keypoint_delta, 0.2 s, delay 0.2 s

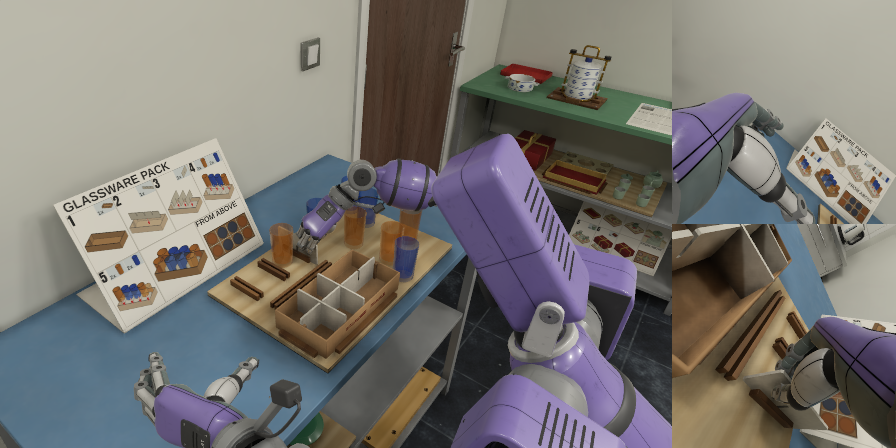R -43 752 1005, -34 90 27, -61 0 -79, 0, tips 15 39 124, 24 54 125, 6 54 125, -10 40 63. L -149 498 416, -7 33 94, 100 5 6, 96, tips 15 12 123, 21 -106 124, 4 -106 125, -13 -107 122. Base. Camera 815, 2 56 83, 100 -3 0

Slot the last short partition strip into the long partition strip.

R500491500t501511496i499494498m500494498r500500496 L500500500 B500500500
